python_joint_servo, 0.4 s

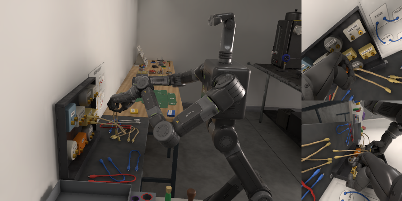R joints 49 55 -54 104 87 -42 -83, 525 -173 984, 71 12 -69, -17 99 0, 13, tips 17 27 106, 17 67 108, 7 43 75, -10 40 66, -21 39 60. L joints 50 9 -52 104 1 -93 59, 542 4 1026, 32 -5 -95, -95 -10 -31, 0, tips 18 -38 107, 19 -53 109, 6 -45 62, -10 -43 56, -22 -42 51. Torso joints 352. Base. Camera 326 1339 1513, 2 -96 -29, -100 -3 4
right.servo_j([0.864, 0.955, -0.947, 1.816, 1.525, -0.729, -1.444])
right.gripper.move(0.013)
right.move_thumb(0.017, 0.027, 0.106)
right.move_index(0.017, 0.067, 0.108)
right.move_middle(0.007, 0.043, 0.075)
right.move_ring(-0.010, 0.040, 0.066)
right.move_little(-0.021, 0.039, 0.060)
left.servo_j([0.871, 0.165, -0.907, 1.810, 0.009, -1.629, 1.029])
left.gripper.move(0.000)
left.move_thumb(0.018, -0.038, 0.107)
left.move_index(0.019, -0.053, 0.109)
left.move_middle(0.006, -0.045, 0.062)
left.move_ring(-0.010, -0.043, 0.056)
left.move_little(-0.022, -0.042, 0.051)
torso.move(0.352)
base.move(0.000, 0.000, 0.000)

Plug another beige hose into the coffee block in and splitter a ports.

right.servo_j([0.864, 0.953, -0.947, 1.814, 1.526, -0.729, -1.446])
right.gripper.move(0.012)
right.move_thumb(0.017, 0.028, 0.106)
right.move_index(0.017, 0.066, 0.108)
right.move_little(-0.021, 0.040, 0.059)
left.servo_j([0.736, 0.171, -1.029, 2.002, -0.119, -1.752, 1.123])
left.move_thumb(0.019, -0.047, 0.102)
left.move_index(0.021, -0.044, 0.103)
left.move_middle(0.006, -0.044, 0.063)
left.move_little(-0.021, -0.041, 0.051)
